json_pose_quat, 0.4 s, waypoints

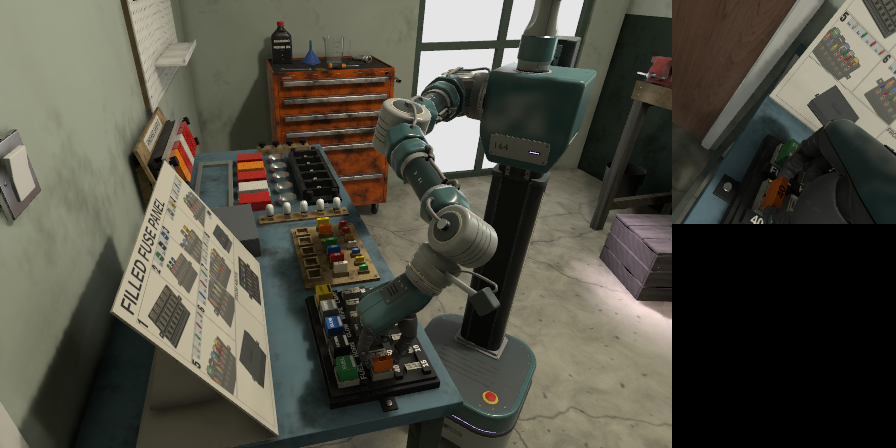R 719 22 60, 2 -1 -100, 76 -65 2, 13, tips 15 27 124, 15 65 125, 7 45 63, -11 43 56, -22 42 51. Camera 1115 226 556, -70 -51 -51, -59 81 0
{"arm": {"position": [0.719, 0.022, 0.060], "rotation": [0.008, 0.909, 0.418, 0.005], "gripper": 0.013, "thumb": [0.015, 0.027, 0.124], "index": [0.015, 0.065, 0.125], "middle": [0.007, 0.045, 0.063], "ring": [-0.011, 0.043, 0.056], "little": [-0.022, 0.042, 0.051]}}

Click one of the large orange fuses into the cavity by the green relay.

{"arm": {"position": [0.720, 0.023, 0.053], "rotation": [0.006, 0.909, 0.417, 0.001], "gripper": 0.000, "thumb": [0.017, 0.049, 0.117], "index": [0.019, 0.045, 0.118], "middle": [0.007, 0.044, 0.063]}}
